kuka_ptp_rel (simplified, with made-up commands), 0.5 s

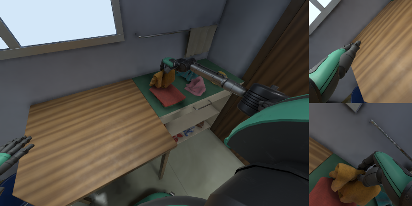R joints 47 55 -45 69 59 -22 7, 674 -428 950, 44 1 -90, 90 3 44, 2, tips 10 39 123, 21 55 126, 4 57 127, -13 49 122, -28 50 109. L joints -3 83 -24 124 26 -29 53, 435 291 892, 20 -4 -98, -94 25 -21, 29, tips 56 -104 74, 27 -144 97, 4 -153 102, -18 -145 97, -40 -122 85. Torso joints 316. Base. Head -29 43. Camera 98 -40 1374, 60 -35 -72, -48 -88 3

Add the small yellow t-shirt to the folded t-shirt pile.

R: PTP_REL {A1 -11.83, A2 3.68, A3 5.34, A4 7.49, A5 -10.94, A6 5.71, A7 11.10}
R: GRIP(0.0)
L: GRIP(29.2)
